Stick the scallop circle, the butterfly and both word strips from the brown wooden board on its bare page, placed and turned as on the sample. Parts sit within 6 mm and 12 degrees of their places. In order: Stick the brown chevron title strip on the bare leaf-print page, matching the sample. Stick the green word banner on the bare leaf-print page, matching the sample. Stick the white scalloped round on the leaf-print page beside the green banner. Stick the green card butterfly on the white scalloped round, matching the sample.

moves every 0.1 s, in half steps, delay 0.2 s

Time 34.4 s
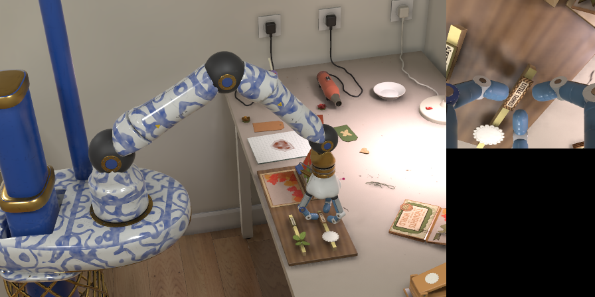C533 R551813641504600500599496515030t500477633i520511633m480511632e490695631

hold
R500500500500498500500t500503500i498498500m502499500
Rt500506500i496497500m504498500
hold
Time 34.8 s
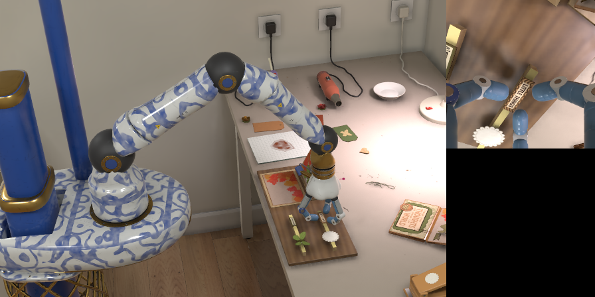C533 R551813641504600500599496515030t500477633i520511633m480511632e490695631

Rt500504500i495498500m504498500
Rt500504500i495498500m504498500
Rm504498500
Rt500500499i499499499m501500499
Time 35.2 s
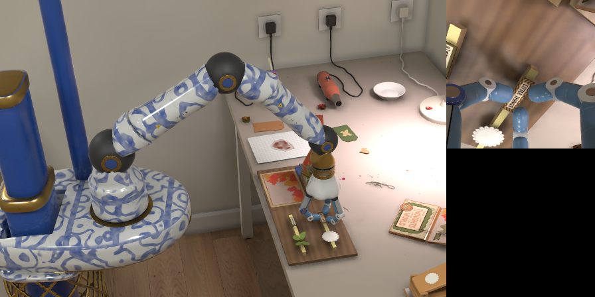C533 R551813641504600500599496516020t500482633i516509633m484509632e490695631

Rt500499499
hold
R500498500t500501500i499499500m501499500
R500494500t500502500i499499500
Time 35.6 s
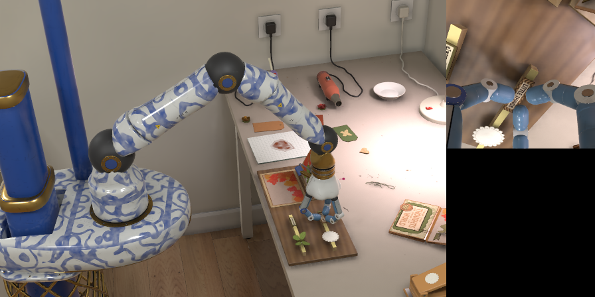C533 R551813641504600500599496516016t500483632i513508632m486508632e490695631

R500492500
R500492500
hold
hold
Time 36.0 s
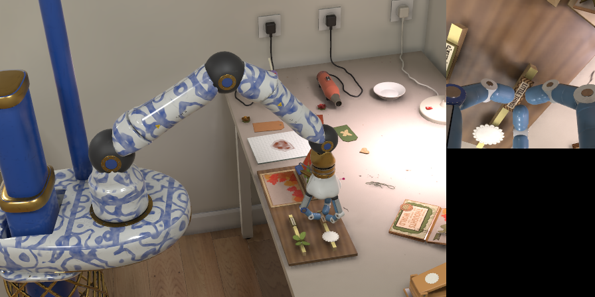C533 R551812641504600500599496516015t500484633i513507632m486508632e490695631

hold
R481494507
R460490514
R438490529500502500500
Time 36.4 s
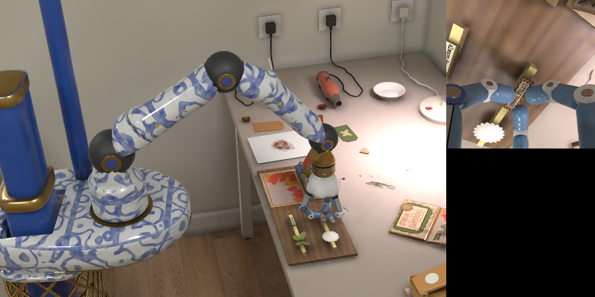C533 R551812641504600500599496516015t500484633i513508632m486508632e490695631

R430496543
R445500567499502503500
R467502587499504505500
R481504595499504505500
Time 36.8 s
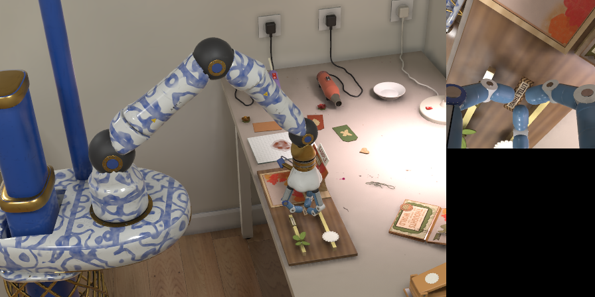C533 R538810649504600500599496515015t500484633i513508632m486508632e484688635

R488506593500502504500
R492508588
R492510581
R496508568
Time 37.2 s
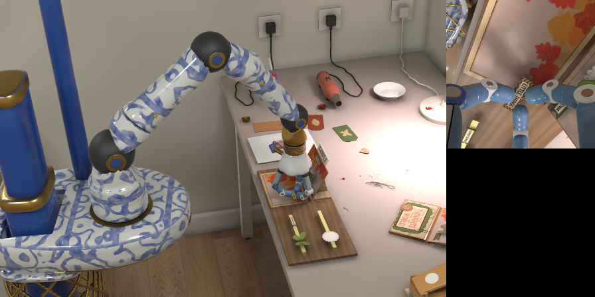C533 R534811669501600500599499513015t500484633i513508632m486508632e482689646

R498506552
R498502529
hold
hold
